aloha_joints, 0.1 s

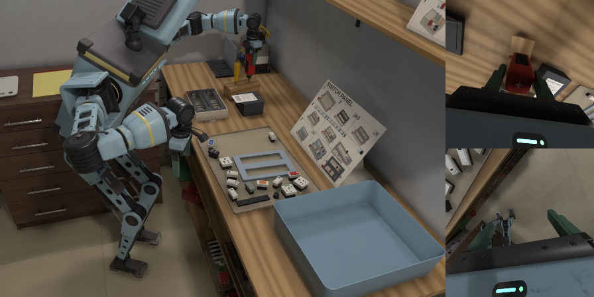R joints 127 72 -89 124 -81 97 -127, 401 -334 193, 0 0 -100, 0 -100 0, 110. L joints 134 73 -102 73 93 -96 42, 493 593 193, 0 1 -100, 66 -75 -1, 56. Torso joints 404. Base. Camera 734 -1342 1027, -15 79 -59, 98 21 4
[2.344, 1.266, -1.778, 1.270, 1.622, -1.678, 0.725, 0.51, 2.224, 1.256, -1.558, 2.166, -1.413, 1.693, -2.221, 1.00, 0.404, 0.000, 0.000, 0.000]

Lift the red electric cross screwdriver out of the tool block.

[2.314, 1.274, -1.796, 1.282, 1.626, -1.629, 0.727, 0.51, 2.222, 1.256, -1.560, 2.165, -1.415, 1.691, -2.221, 1.00, 0.404, 0.000, 0.000, 0.000]
